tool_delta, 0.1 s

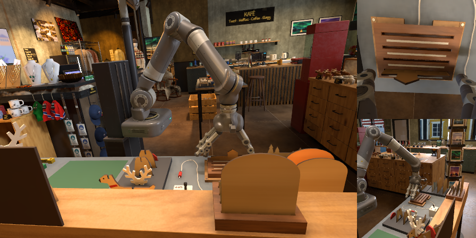R 170 389 686, 0 100 0, -99 0 12, 152, tips 0 -92 176, 30 124 158, 0 90 179, -30 121 160. Base. Camera 454, -3 32 95, 100 8 0

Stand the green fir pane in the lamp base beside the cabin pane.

R502482475499512500500t500500500i500501499m500500500r500503497 B500500500
